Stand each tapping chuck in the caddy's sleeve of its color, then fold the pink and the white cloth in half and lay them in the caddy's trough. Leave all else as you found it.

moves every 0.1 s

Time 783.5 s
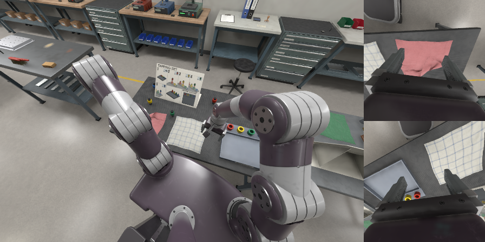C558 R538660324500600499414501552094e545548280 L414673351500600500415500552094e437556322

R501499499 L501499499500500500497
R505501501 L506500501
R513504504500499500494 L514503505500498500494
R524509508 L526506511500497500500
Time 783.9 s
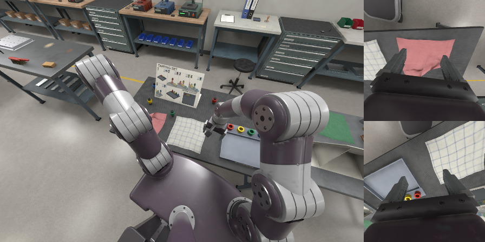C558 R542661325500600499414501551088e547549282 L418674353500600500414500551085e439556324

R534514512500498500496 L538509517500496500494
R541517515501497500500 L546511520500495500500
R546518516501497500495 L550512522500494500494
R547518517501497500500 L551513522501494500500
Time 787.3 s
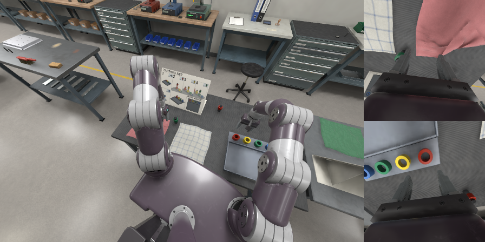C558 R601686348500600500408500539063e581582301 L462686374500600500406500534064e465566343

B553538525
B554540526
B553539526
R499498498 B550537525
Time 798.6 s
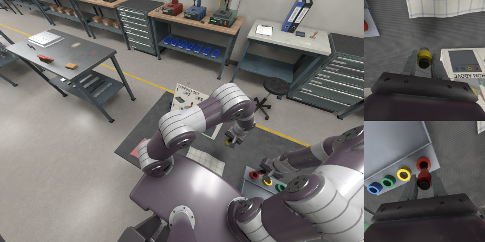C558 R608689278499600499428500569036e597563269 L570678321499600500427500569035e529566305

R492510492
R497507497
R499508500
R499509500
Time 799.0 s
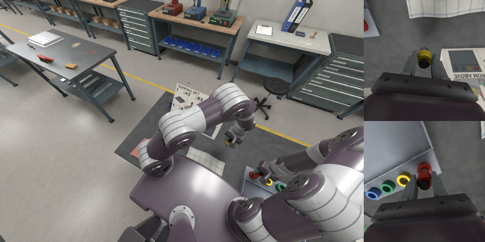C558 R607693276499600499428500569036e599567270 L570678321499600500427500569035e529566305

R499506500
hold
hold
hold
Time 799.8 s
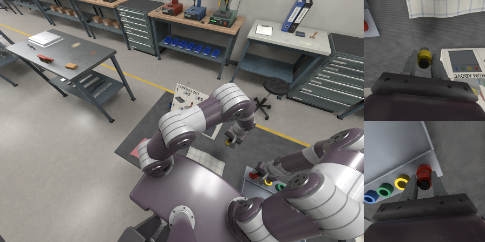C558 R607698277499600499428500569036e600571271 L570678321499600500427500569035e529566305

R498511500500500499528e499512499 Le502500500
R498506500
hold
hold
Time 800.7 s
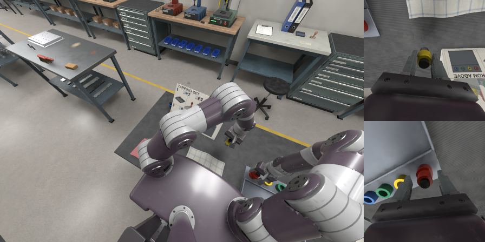C558 R607699276500600499427500569064e599571271 L570678321499600500427499569035e529566305

R498466499e491469493
R498462497e484467484
R497462494e482469481
R497470493
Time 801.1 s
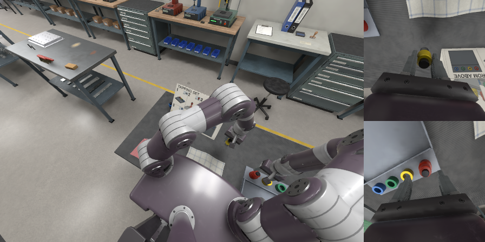C558 R607684275500600499428500569064e594559266 L570678321499600500427500569035e529567305

R498479494
R499490497
R499496499
hold
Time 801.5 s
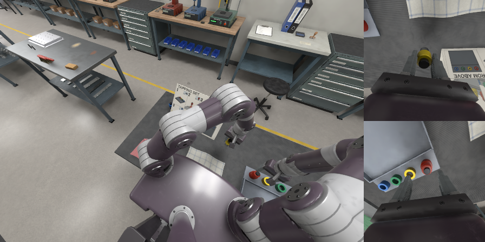C558 R607679274500600499428500569064e591554263 L570678321499600500427500569035e529567305

hold
hold
B499494500
B497484500
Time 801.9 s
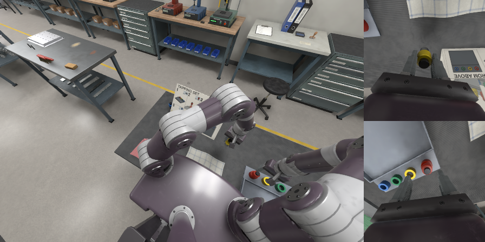C558 R607679274500600499428501569064e592554262 L571678320500600500427500569035e530567304

B495473499
B493462499
B492452499
B490445499
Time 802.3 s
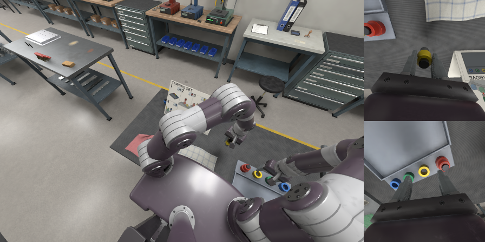C558 R607679273500600499428501569064e592554262 L571678320500600500427500569035e530567304

B489440498
B488436498
B489435498
B489436498
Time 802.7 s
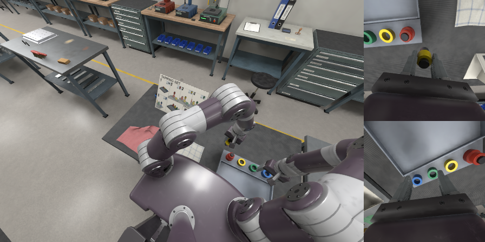C558 R606679274500600499427500569064e588554265 L570678321499600500427499569035e526567307

B489439498
B490444499
B491451499
R497498501 B493460499
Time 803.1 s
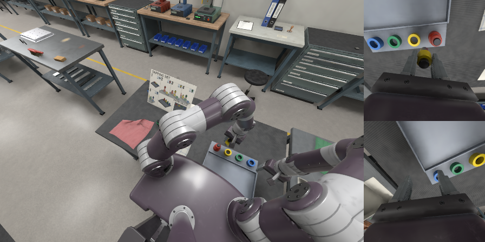C557 R606679275500600499428500569064e590554264 L569678321499600500427499569035e528567306

B495470499
B497481499
R497499501500500500500
hold
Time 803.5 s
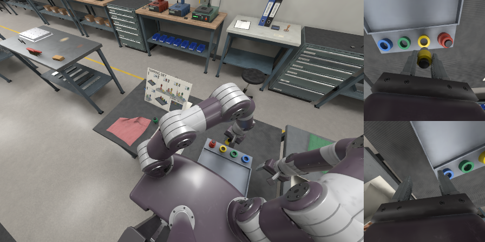C557 R605679275499600499427500569064e589554264 L569678322499600500427499569035e528567306

R497498500
hold
hold
L501499498
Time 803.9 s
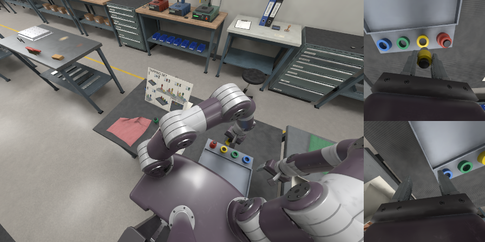C558 R607679274499600499428500569064e591554262 L570678321499600500427500569035e529567305

L500504498
L500509499
L501516498
L502521498
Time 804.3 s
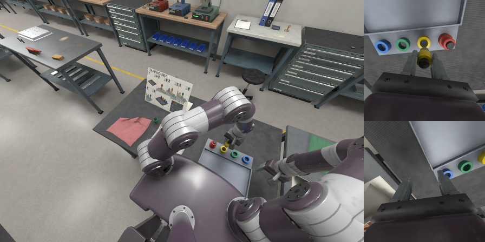C558 R606679274500600499427500569064e591554262 L571684320499600500427499569035e531570305

L501519498
L500513498
L499506499
hold
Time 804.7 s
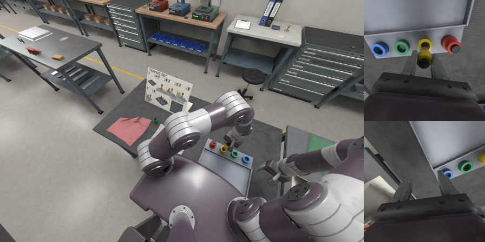C558 R606679274499600499428500569064e591554263 L571689320499600500427499569035e533575306

hold
hold
L496503497
L493507495
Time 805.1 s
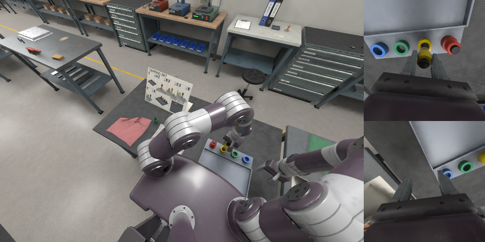C558 R606679274499600499427500569064e591554263 L571690320499600500427500569035e534575306

L493508496
L496506498
L498507499
L499509500
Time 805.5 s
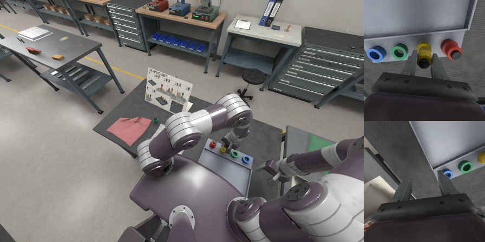C558 R606679274500600499427500569064e591554263 L570695319499600500427499569035e535577306

L499506500
hold
hold
hold
L498503500
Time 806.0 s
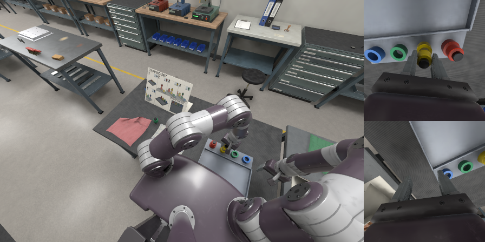C558 R606679274499600499427500569064e591554263 L570696319499600500427500569035e535579306

L499508500
L499510500
L499510500500500500528
hold
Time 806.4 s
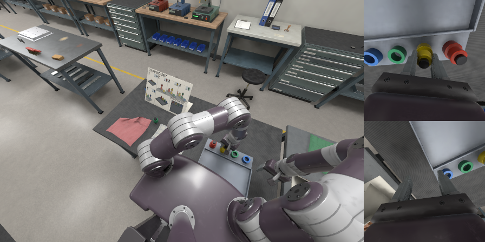C558 R606679274499600499427500569064e591554263 L570700319499600500427500569040e536583307

L498501499
hold
hold
L499499500
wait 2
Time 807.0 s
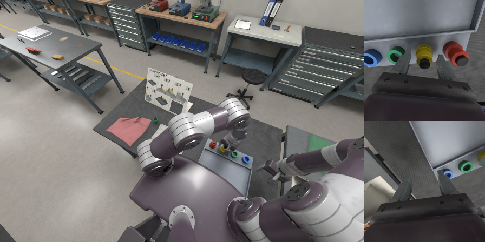C558 R606679274499600499427500569064e591554263 L570701319499600500427500569063e537583307

hold
R491500504500499500500 L499491500
R481501510500497500500 L498480500
R470503517500495500500 L496467501
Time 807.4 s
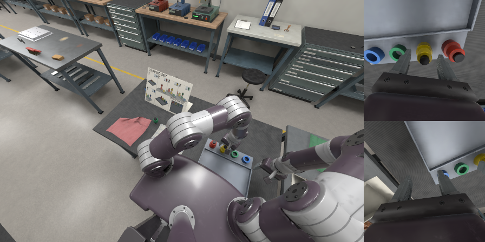C558 R602680277500600499426500567064e589554265 L569696319499600500427500569063e535580306

R461504523500493500500 L491461504500501499500
R455505527501492500500 L478469511501506498500
R452505528501491500500 L464483518501512496500
R451506528501491500500 L455493522501515495500
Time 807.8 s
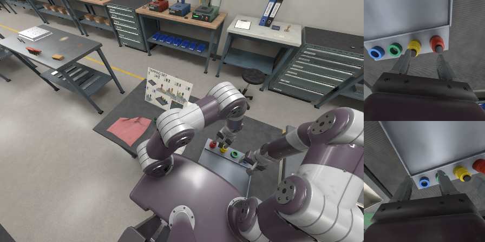C558 R584682288500600499418500558064e579556275 L559685325504600501435502576063e527568308

R450505529500491500500 L453496524501515495500
R450505529500491500500 L453497524502515495500
R451506529501491501500 L453497524502515495500
R451506527501491501500 L452498524502515495500
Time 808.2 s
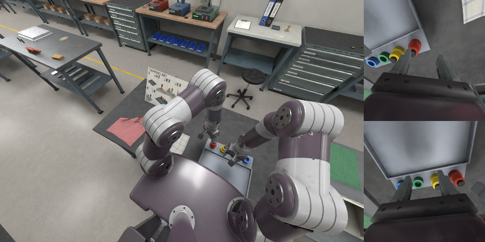C558 R566685300500600499412501547064e564559284 L541684335512599501453505588063e514563316

R451506527501491501500 L452499525502515495500
R453505527501492501500 L452499524502515495500
R457505525501492501500 L453498523502515495500
R466503520501494501500 L454498523501515495500
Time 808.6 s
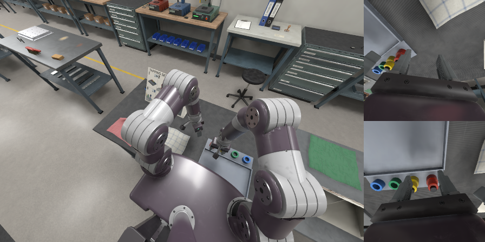C558 R548687310501600500407501536064e550562290 L522683346521598499474506596063e496565318

R475502514500496501500 L454498523501515495500
R487501507500498501500 L454498523502515495500
L454498524502514495500
L455497524502514496500
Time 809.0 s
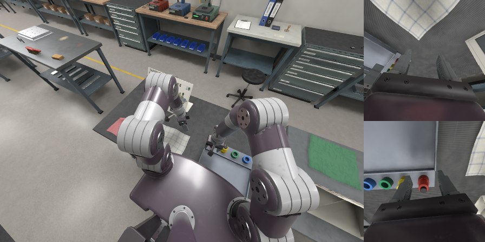C558 R544688313500600499406501534064e546564291 L505682355528596497493506600063e481568321

L454497523502515496500
L454498523502515495500
L454498523502515495500
L456497523502514495500
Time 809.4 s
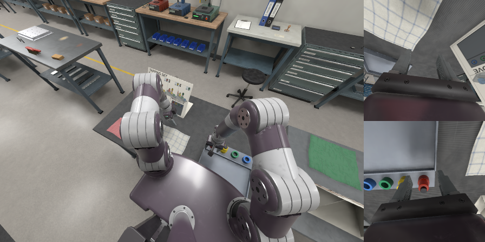C558 R544688313500600500406500534064e546564291 L484681366534594492517502599063e469572327

L459497521502513496500
L467498516501511497500
Re500500499 L477498511501508498500e485506514
L488499505
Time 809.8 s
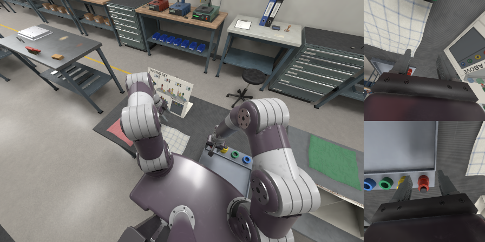C558 R544688313500600500406500534064e546564291 L472681372537592488530500595063e460576333

L496499501
hold
hold
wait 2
L501499499
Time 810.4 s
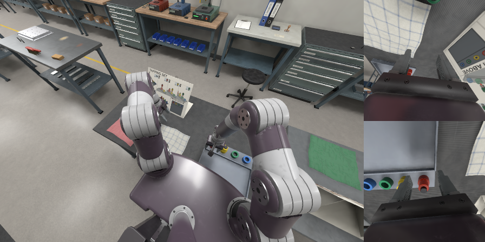C558 R544688313500600500406500534064e546564291 L471681373537592488530500595063e459576334

R501499499
L502498498
hold
R501500498
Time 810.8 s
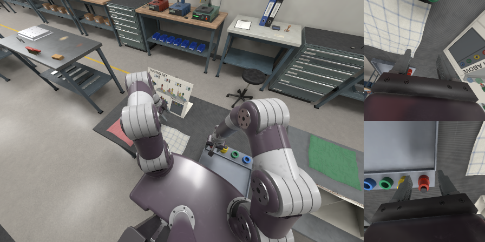C558 R544688313500600500406500534064e546564291 L472681373537592488530500595063e460576334

L500499499
B500502500
R500499499 B500507499
B500514497
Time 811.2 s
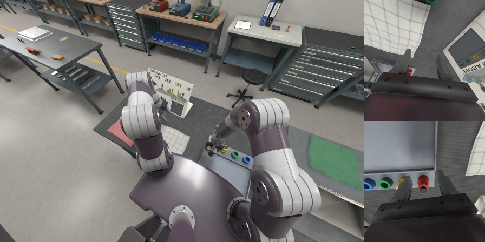C558 R543688313500600500406500534064e546564291 L471681373537592488530500595063e459576334

B499521495
B499529493
B499536492
B499542491
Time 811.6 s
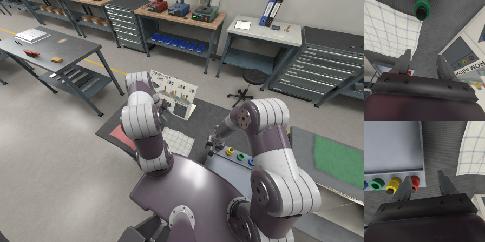C558 R544688313500600500406500534064e548564291 L471681373537592488530500595063e461576333

B499548490
B499553488
B499557487
B498561486
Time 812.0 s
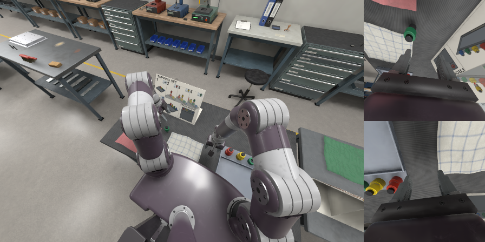C558 R544688313500600500406500534064e546564291 L471681373537592488530500595063e459576334

B498565486
B498568485
B499569485
B499570485
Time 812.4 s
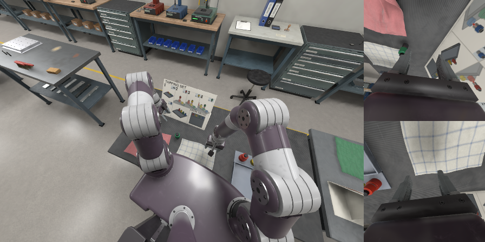C558 R544688313500600500406500534064e549564290 L472681373537592488530500595063e463576332

B499570485
B499568485
B499566485
B498564486
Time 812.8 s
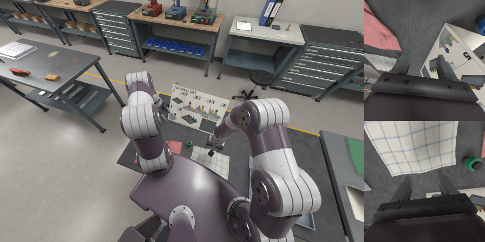C558 R544688313500600500406500534064e547564291 L472681373537592488530500595063e460576334

B498561486
B499556487
B499551489
B499546490
